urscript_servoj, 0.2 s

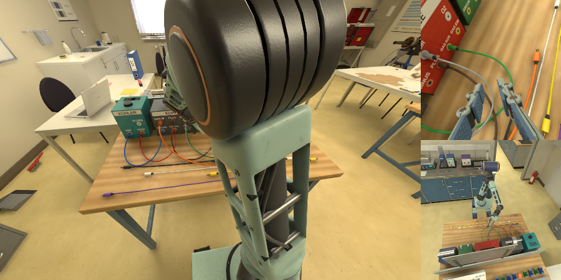R joints -54 14 -35 111 -32 52 96, 505 31 127, 32 -47 -82, -84 -54 -1, 28. Torso joints 253. Base. Head -9 41. Camera 3 122 547, 74 -11 -66, -15 -99 0
servoj([-0.9372, 0.2506, -0.6173, 1.9453, -0.5644, 0.9124, 1.6807])
rq_move(204)
set_torso([0.253])
set_base([0.000, 0.000, 0.0000])
set_head([-0.1509, 0.7200])

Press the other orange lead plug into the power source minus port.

servoj([-0.9127, 0.2441, -0.6588, 1.9798, -0.5588, 0.9569, 1.7632])
set_base([0.000, 0.000, -0.0003])
set_head([-0.1484, 0.7201])
